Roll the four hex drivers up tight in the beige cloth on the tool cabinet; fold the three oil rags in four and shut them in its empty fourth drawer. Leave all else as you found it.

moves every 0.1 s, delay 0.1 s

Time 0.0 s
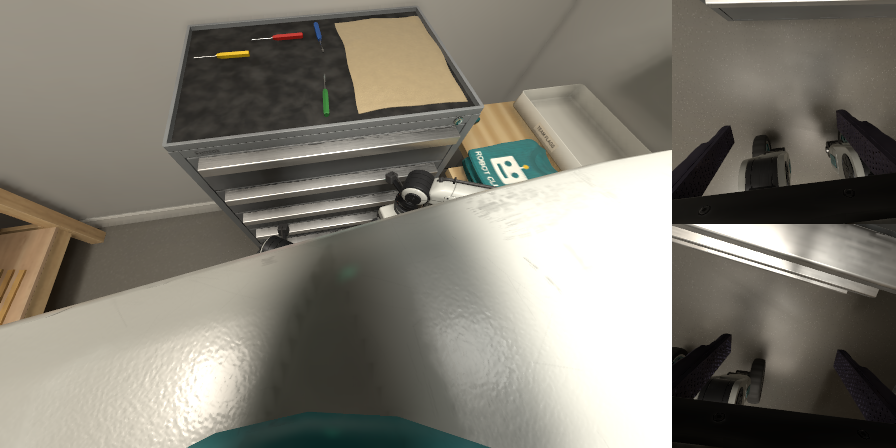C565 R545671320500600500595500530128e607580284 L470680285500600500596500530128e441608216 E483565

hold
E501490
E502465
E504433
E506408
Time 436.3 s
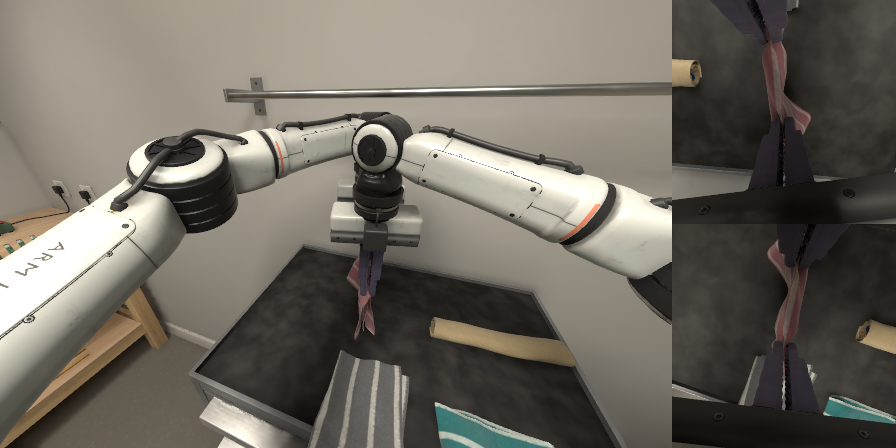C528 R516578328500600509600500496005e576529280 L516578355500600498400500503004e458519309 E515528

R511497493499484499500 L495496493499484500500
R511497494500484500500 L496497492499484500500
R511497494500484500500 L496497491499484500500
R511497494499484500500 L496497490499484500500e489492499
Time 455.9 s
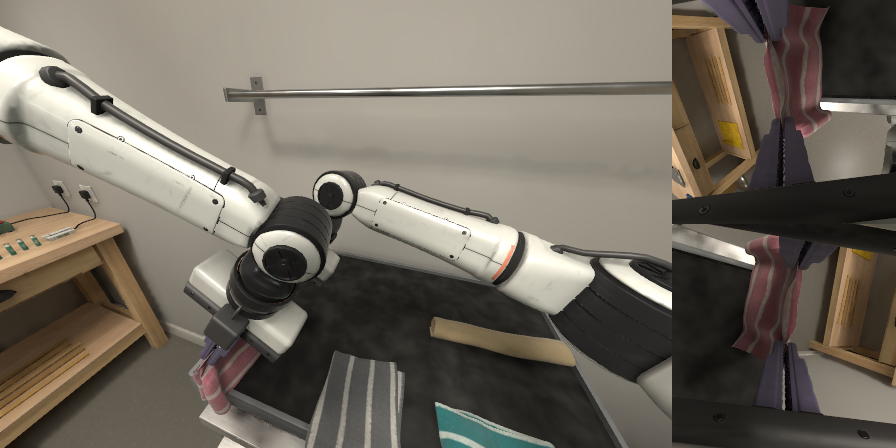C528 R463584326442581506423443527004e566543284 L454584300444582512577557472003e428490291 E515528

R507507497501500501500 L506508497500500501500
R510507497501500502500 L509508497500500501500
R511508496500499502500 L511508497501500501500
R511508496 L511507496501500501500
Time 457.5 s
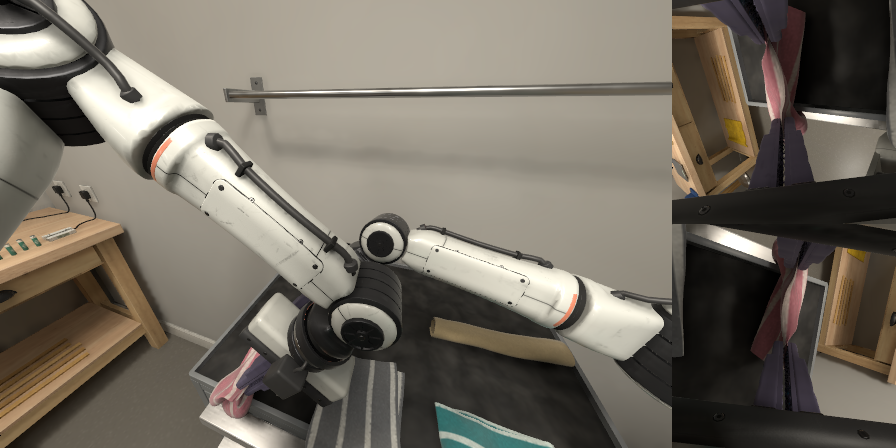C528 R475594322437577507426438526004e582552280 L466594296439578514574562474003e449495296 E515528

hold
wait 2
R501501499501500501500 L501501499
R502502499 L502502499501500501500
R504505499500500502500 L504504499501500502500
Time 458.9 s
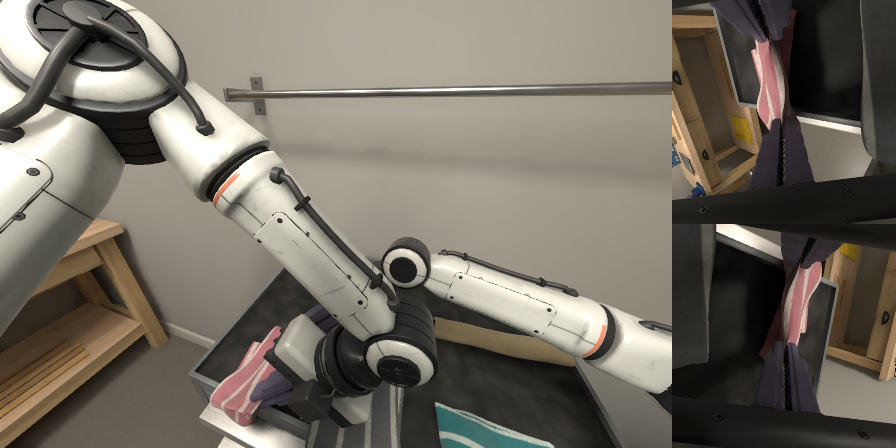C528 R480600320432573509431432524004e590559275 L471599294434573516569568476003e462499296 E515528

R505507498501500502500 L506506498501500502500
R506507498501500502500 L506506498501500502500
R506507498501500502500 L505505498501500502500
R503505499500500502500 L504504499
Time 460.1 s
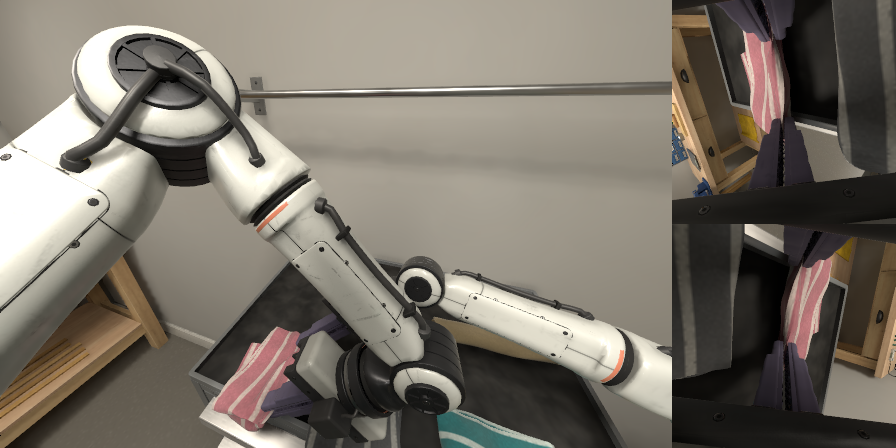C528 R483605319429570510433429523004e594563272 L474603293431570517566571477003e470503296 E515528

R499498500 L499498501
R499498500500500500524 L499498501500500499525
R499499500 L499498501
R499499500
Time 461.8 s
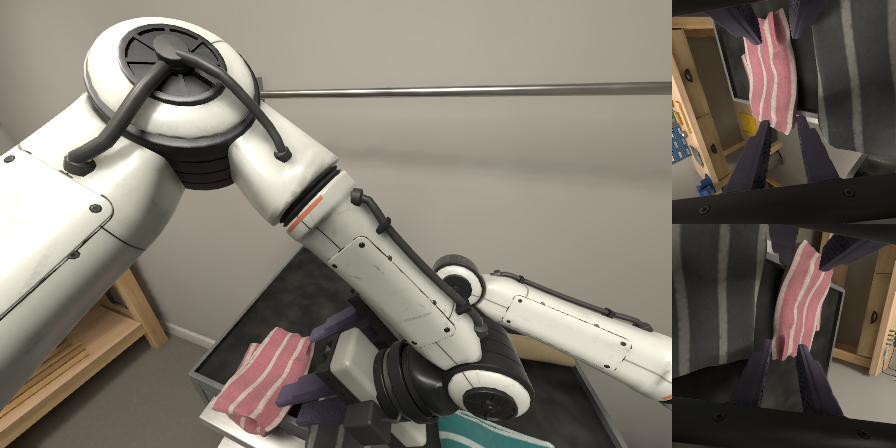C528 R494598316429569510434429523034e604561267 L485596290431570517566571477035e474502293 E515528

R520480498496500491503e502474504 L507477501497501489504
R523476501496500488500 L505473504496501486500
R526473503495500486503 L506472506495501486500e457482501
R527475503494501486500 L505477508495505488500e463487500
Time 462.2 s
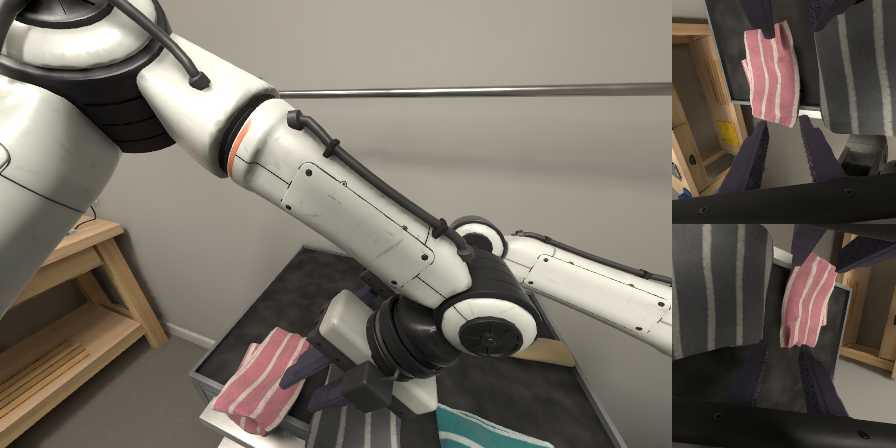C528 R504588316442581506423442527040e604548269 L488584291446583513579555472039e459493293 E515528

R528479501495504487500 L503483510496509491504
R528483501496509490500 L499487511497512493500
R528486501497514493504 L497489513497514495500
R527487500497516495500 L494490515497515496500
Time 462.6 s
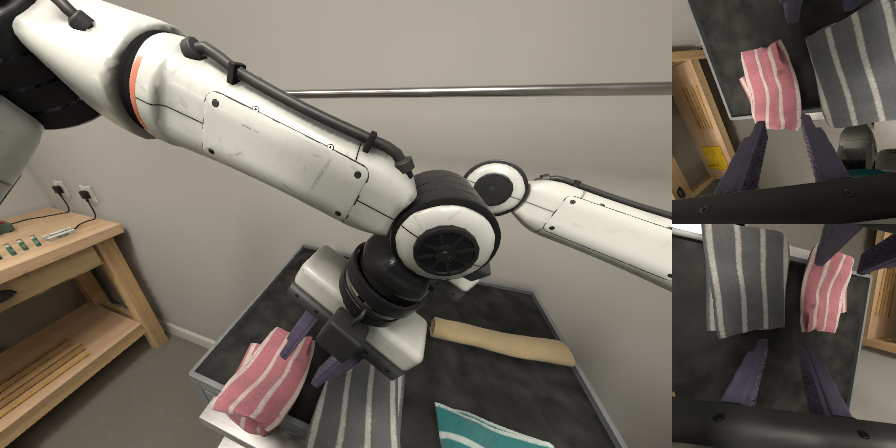C528 R517580317455589507420457541044e605538268 L488578296459590517578544455043e446491294 E515528

R528488500497516495500 L492491515497515495503
R528490500497516495500e511485488 L490492516498515495500
R528491499497516495503e511485487 L490493517498515495500
R528492498498516495500 L490494517497515496500
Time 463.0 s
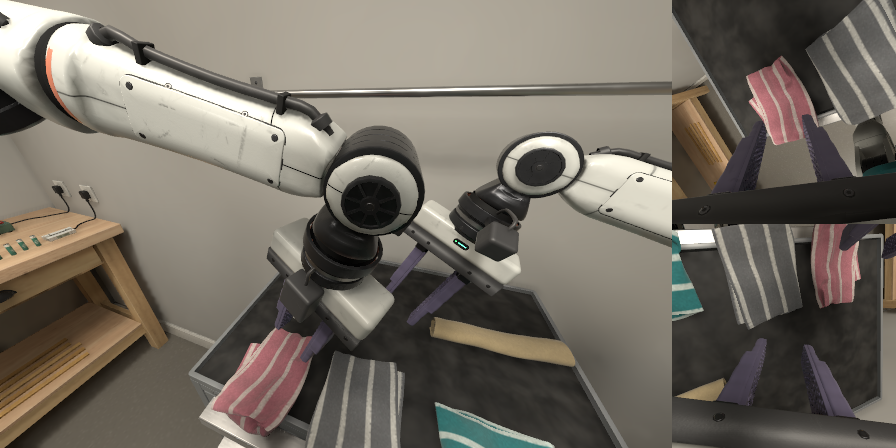C528 R529575316465593513430464562047e610532262 L484574303471593521569536437046e431494295 E515528

R527493498498516495500 L490494517497515496504
R526494498497516495500 L491495517498516495500
R526495498497516495504 L492497517498516495500e471510498
R525496498499516496500 L494498516499515497500
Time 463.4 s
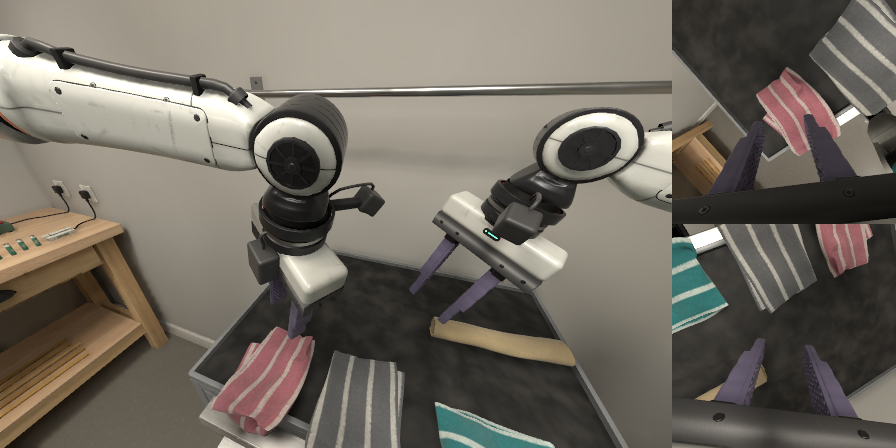C528 R541572316475595518445471578051e614528258 L480572311484596523554528420050e417499295 E515528

R524498497501516497500 L496498516501515499503
R523498497503516498500 L497498516503515500500
R522498498504516499500 L496497517505515500500
R521498498505517499500 L496497517506516500500
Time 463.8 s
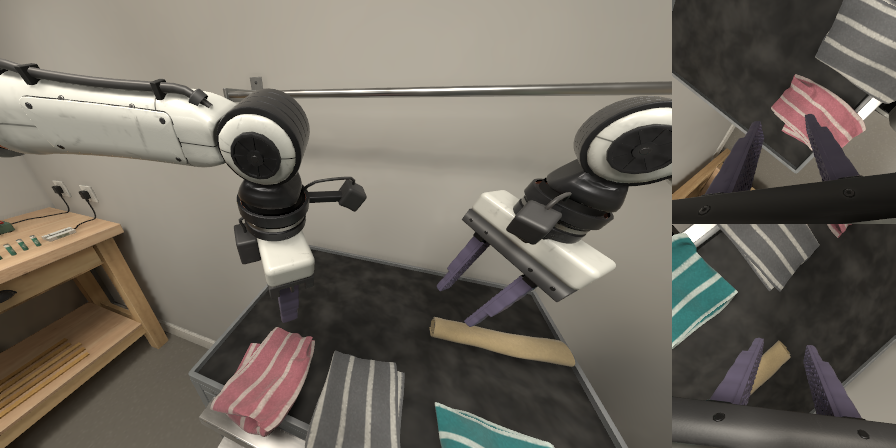C528 R551571315483595527465469589051e619527251 L478571318491595529534531411053e410503295 E515528

R520498498505517499504e510495483 L497498517505516501500
R520498498505516499500 L498499517505515501500
R521498498505516498505 L498498517505515500504
R521499497505516498500 L498498517506515500500
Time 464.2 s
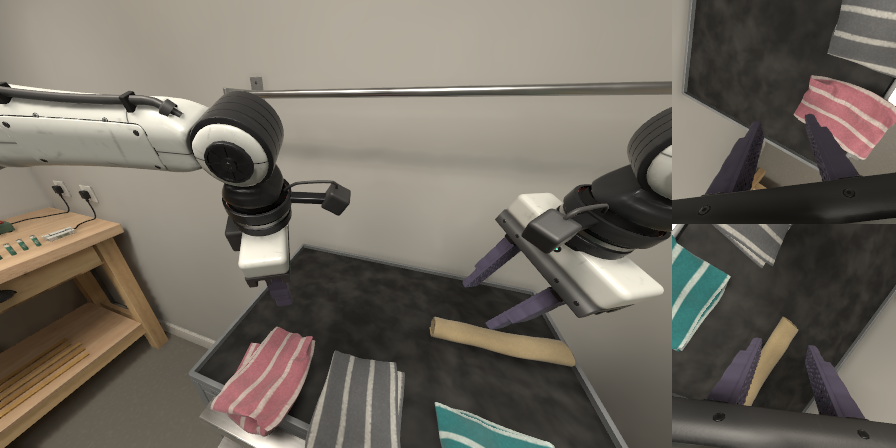C528 R559570314492593536485463592056e622526246 L477570325497593537515537408053e405505294 E515528

R519499497505516499500 L498498517506515501505
R519498497505516499500 L499499517505516501500e487507495
R519499497505516499503 L500499517505516500500
R518499496504516499500 L500498517505515500500
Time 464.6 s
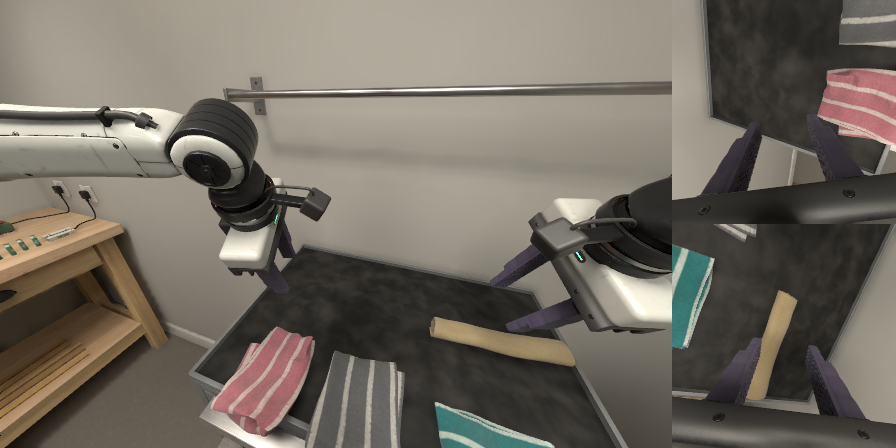C528 R569570312505589545510455589059e625525239 L476570333507589544490545411058e397511292 E515528

R517499496504516499500 L501499516505514501500
R513499498504512499500 L501500513504511501500
R508500499502507499500 L500500508503507500503
hold
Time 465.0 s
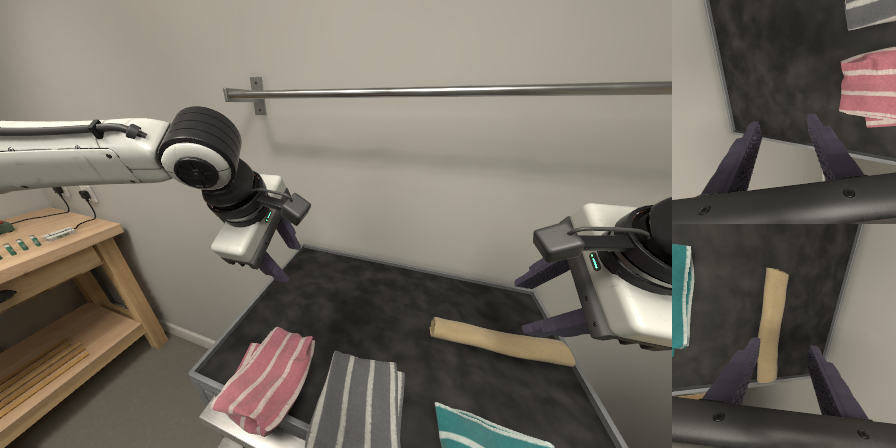C528 R574570311514587548525450583059e626525238 L477569339514587548475550417058e394514291 E515528

R501500500500501500500
R500500500 L501500500500500500500
hold
hold
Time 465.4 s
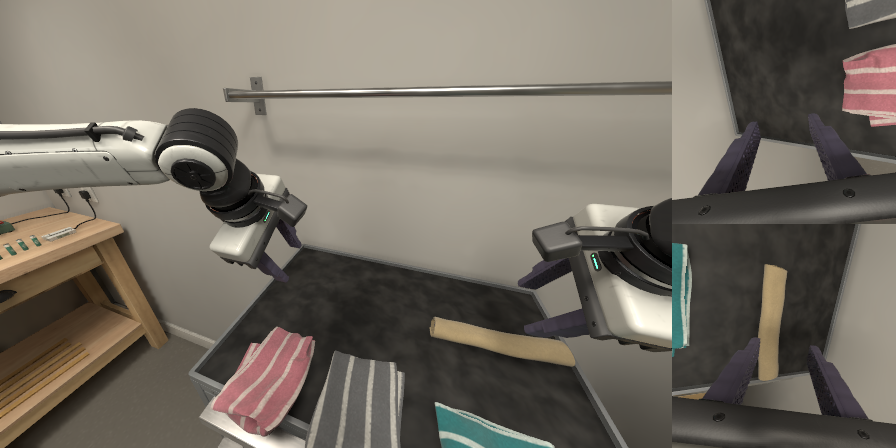C528 R575570311514587548526450583059e626525238 L477569339515587548474550417061e393514291 E515528

hold
E496509
E486532
E472564
E459592
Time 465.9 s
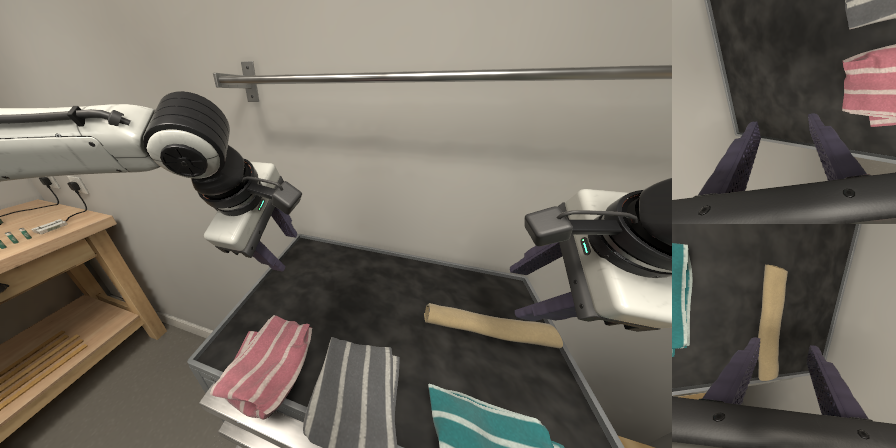C532 R572568314513587548523450583059e626524242 L473568338513587548477550417061e391513288 E513532

E453606
E456599
E468572
hold
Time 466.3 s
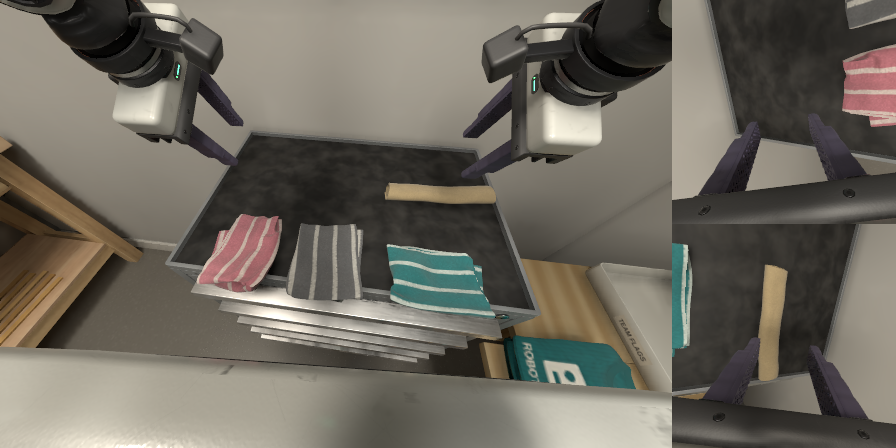C558 R553558332503587550506450586059e620514272 L451558335503587550494550414061e381503269 E501559

hold
hold
hold
hold
hold
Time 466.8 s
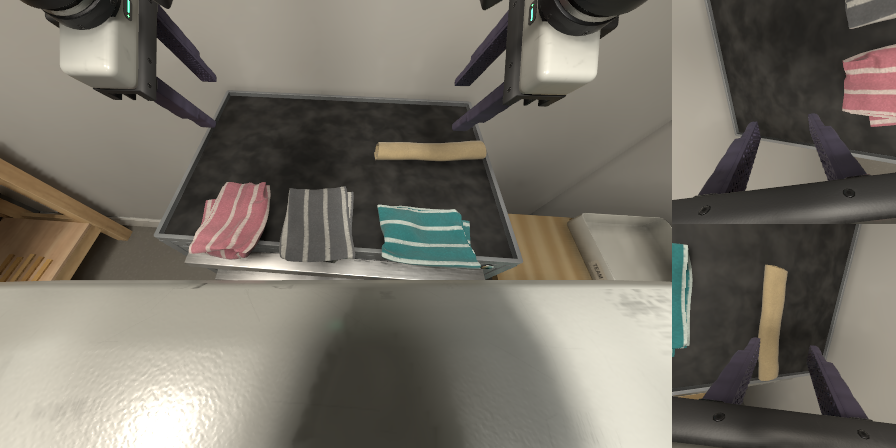C562 R550557334501587550503450587059e619513277 L448557335502587550497550414061e380502267 E500562

hold
B497500496
B487500485
L500499499 B473501470
R502498496 L501498497 B460502455
R502498496 B450502443
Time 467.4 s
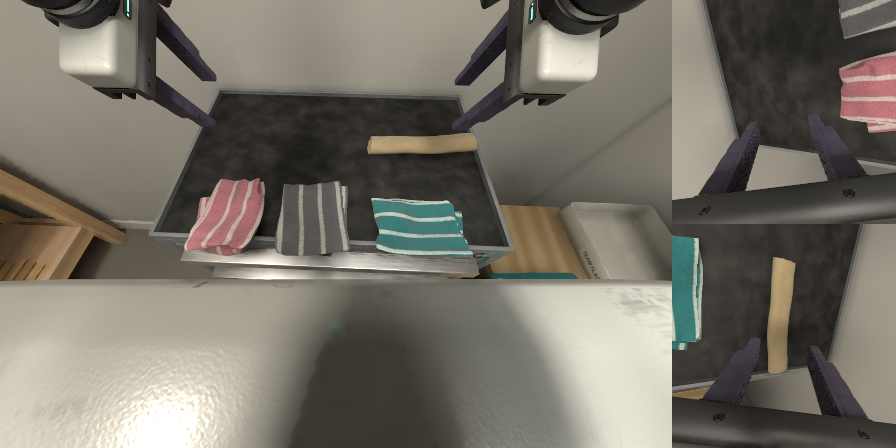C562 R550557334502587550503450587059e620513271 L448557335502587550497550413061e382502266 E500562

L501499499 B443503435
B440504431
B441504432
B445503437
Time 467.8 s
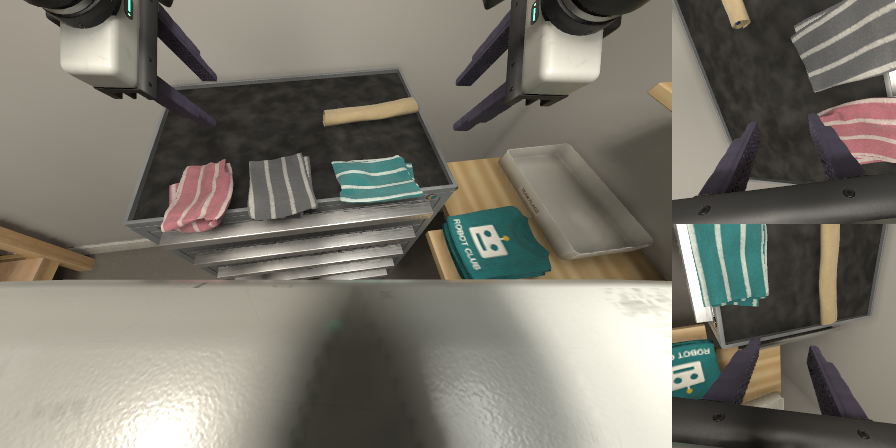C562 R550557334501587550504450587059e620513270 L449557335502587550497550413061e382502267 E500562

B452502445
B462502456
B475501471
B489501487
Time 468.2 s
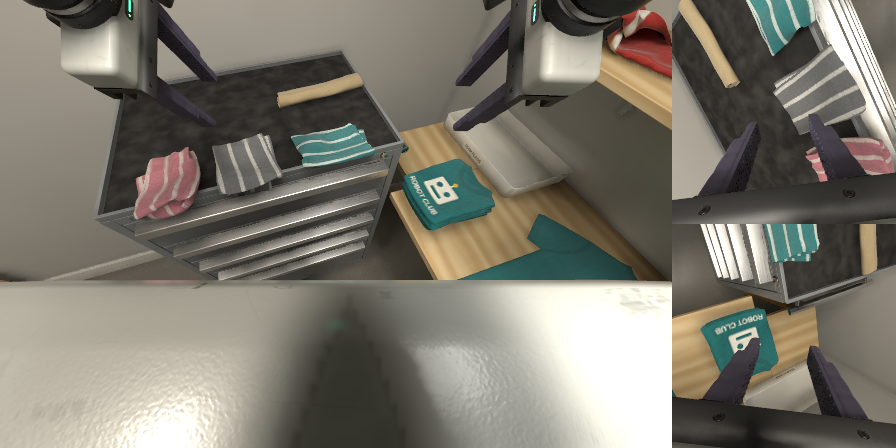C562 R550557334501586550504450586059e619513275 L449557335501586550497550414061e381502268 E500562

R498501503 L498502502 B493500502
B485500515
B471499526
R499498496 L499497495 B458498536
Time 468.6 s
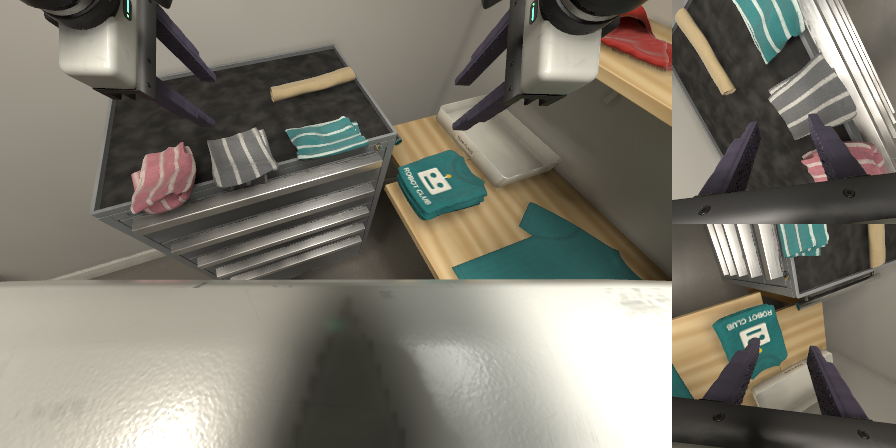C562 R550558334501587549504450587059e618513275 L448557335502587550497550413061e380502262 E500562

B448498543
B442498548
B439497551
R500499499 B439497552
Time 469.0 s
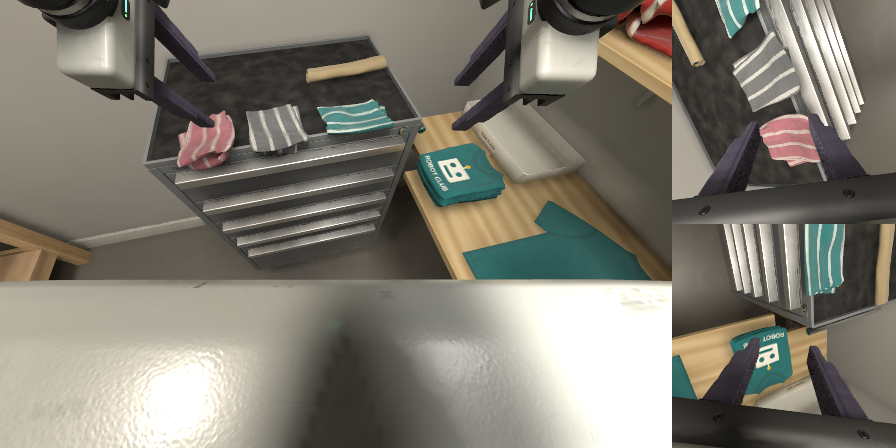C562 R550557334502587550503450587059e618513275 L448557335502587550497550413061e379502261 E500562

B442497549
B449498543
B458499535
B470499526
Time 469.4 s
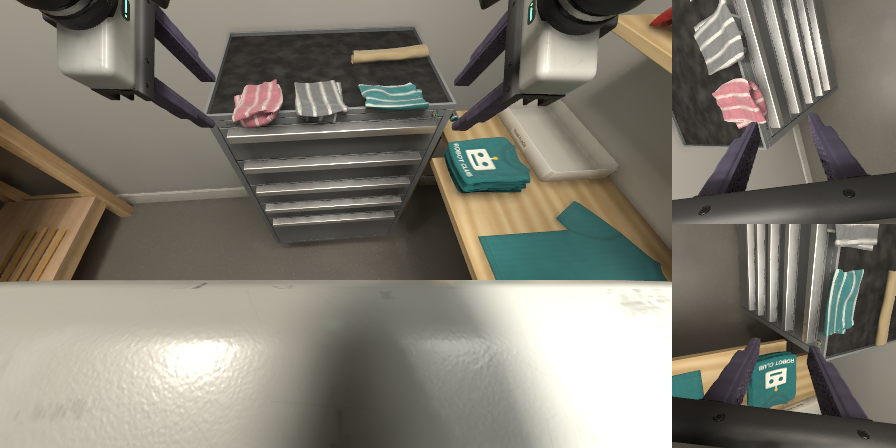C562 R550557334502587550503450586059e618513277 L448557335502586550497550414061e380502264 E500562

B483499515
R502501502 L502501503
hold
L500501502
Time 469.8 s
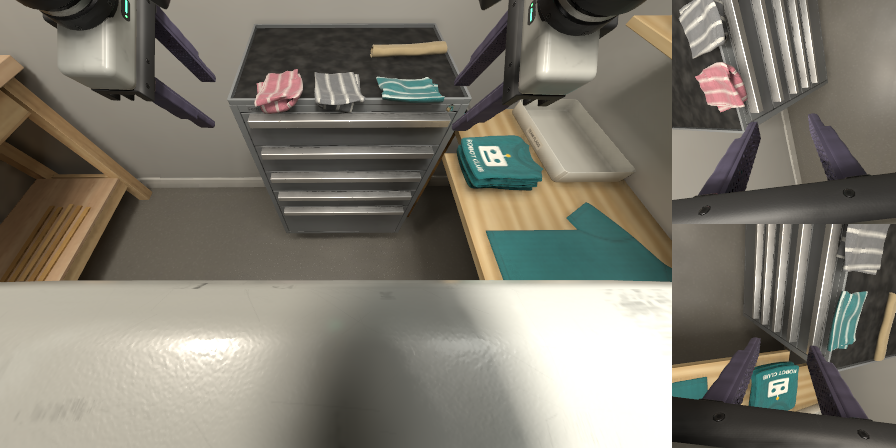C562 R550557334502587550504450586059e619513277 L448557335502586550497550414061e380502268 E500562

hold
hold
hold
hold
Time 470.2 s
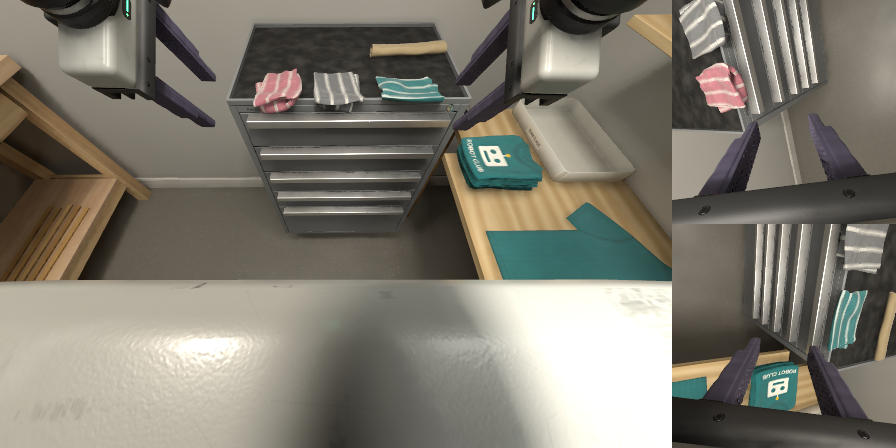C562 R550557334501587550503450587059e619513276 L448557335502587550497550414061e380502267 E500562

R500501500 L500501500
R500504500e500504500 L500504500e500504500
R500509500e500509500 L500509500e500509500
R500514500e500515500 L500515500e500515500
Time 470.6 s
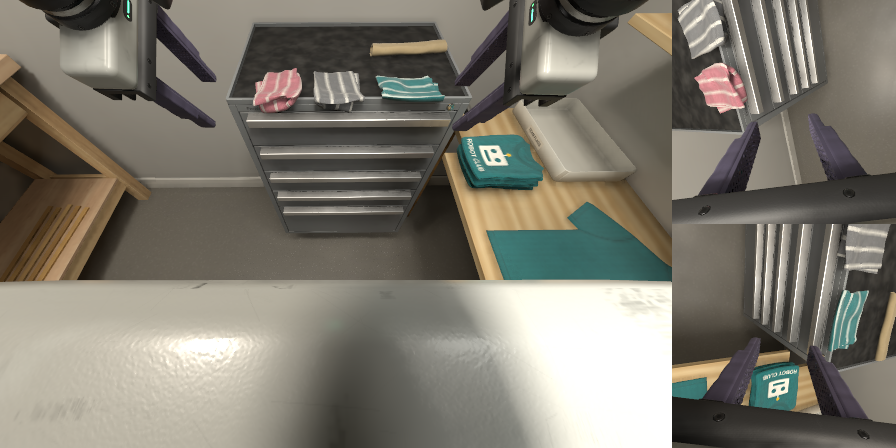C562 R550557334501587550503450587059e619513276 L448557335502587550497550414061e380502267 E500562

R500519500e500519500 L500519500e500519500
R500524500e500522500 L500523500e500522500
R500527500e501524500 L500527500e499524501
R500523500e500522500 L500523500e500522500
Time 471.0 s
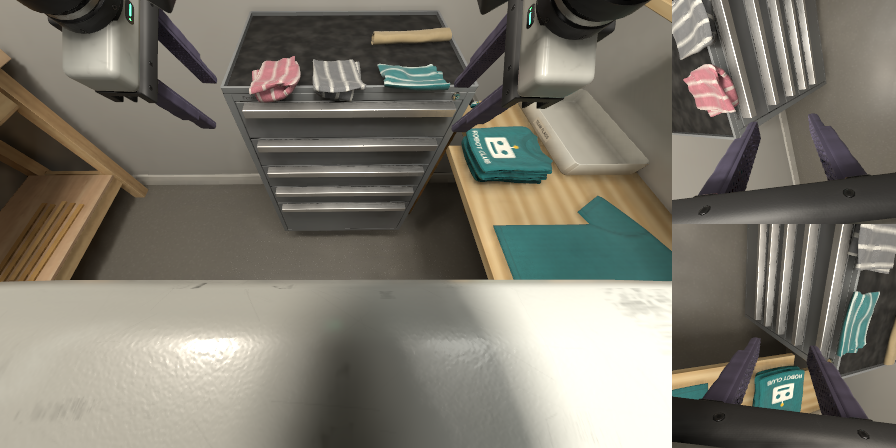C562 R550559334502587550503450587059e619514276 L448559335502587550497550414061e380503267 E500562

R500521500e500521500 L500520500e500520500
R500520500e500520500 L500520500e500520500
R500519500e500519500 L500520500e500520500
R500520500e500520500 L500520500e500520500
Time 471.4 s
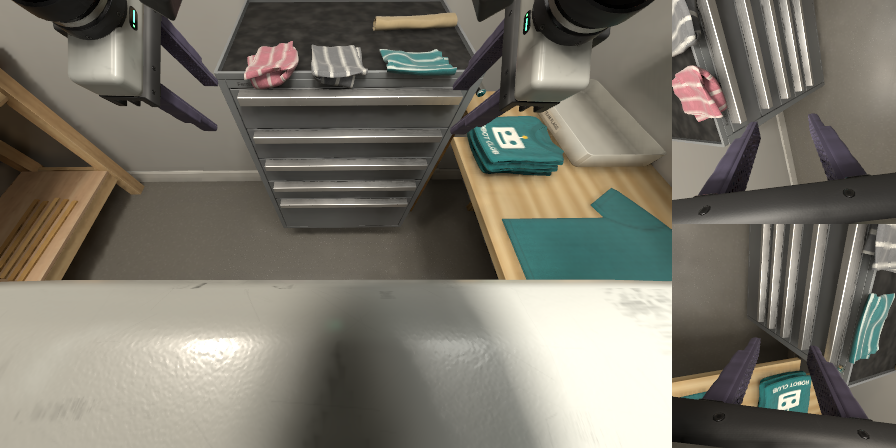C562 R550559334501587550504450587059e619514276 L448559335502587550497550414061e380503267 E500562

R500519500e500520500 L500518500e500519500
R500520500e500520500 L500519500e500519500
R500519500e500519500 L500519500e500519500
R500518500e500519500 L500519500e500519500
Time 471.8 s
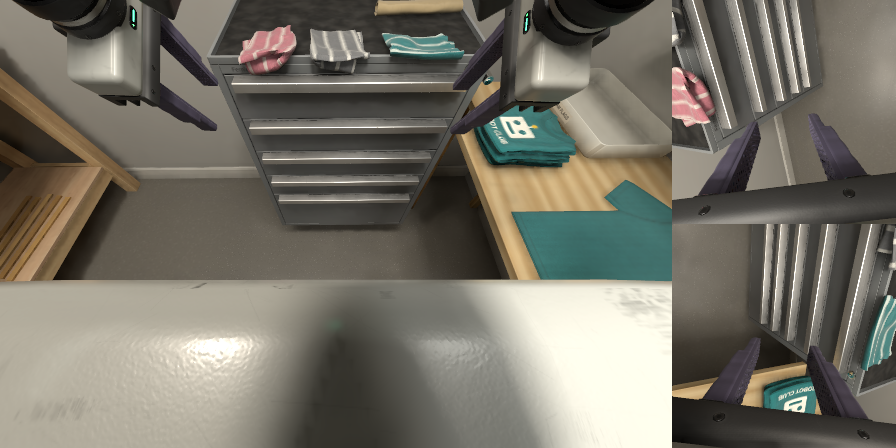C562 R550559334501587550503450587059e619514277 L448559335502587550497550414061e380503267 E500562

R500518500e500519500 L500519500e500519500
R500520500e500519500 L500519500e500519500
R500520500e500519500 L500519500e500519500
R500518500e500519500 L500518500e500519500
